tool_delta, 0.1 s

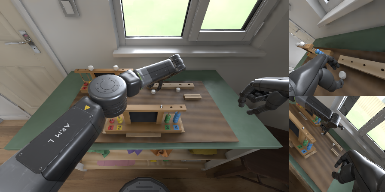R 326 263 200, 0 100 0, -27 -1 96, 5, tips 15 32 125, 16 61 125, 6 44 74, -10 40 66, -21 39 60. L 59 424 478, 0 100 0, 77 0 -64, 39, tips 15 -20 124, 24 -74 125, 6 -74 125, -10 -40 66, -21 -39 60. Base. Head 0 37. Camera 487, 0 72 69, 100 0 0

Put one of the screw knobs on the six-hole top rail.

R500500500t500500500i499500500m500500500r500500500l501500500 L500500512500500500501t500500500i500500500m500500500r500500500l499500500 B500500500
